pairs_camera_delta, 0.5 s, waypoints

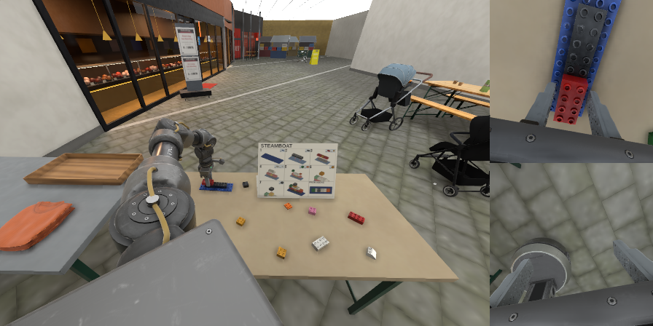R 584 533 167, 0 81 59, 55 49 -67, 110. L -207 106 955, 0 80 60, -8 59 -80, 43. Base. Head 56 36. Camera 692, 0 -81 -59

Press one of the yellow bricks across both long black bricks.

R: position x=+0 y=+0 z=+0 | L: position x=+32 y=-11 z=-58 rotation rx=+0.0 ry=+4.1 rz=+2.9 grip=+9 | base forward=+0 left=+0 turn_left=+0.0
